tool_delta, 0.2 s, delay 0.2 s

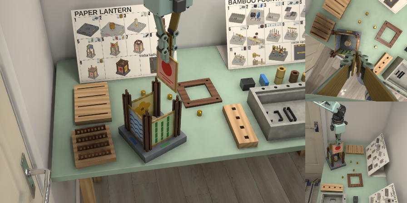R 39 682 999, 0 100 0, 82 0 57, 4. Base. Camera 1019, -1 66 75, 100 1 0

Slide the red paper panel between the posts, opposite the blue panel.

R500500519500500500496 B500500500
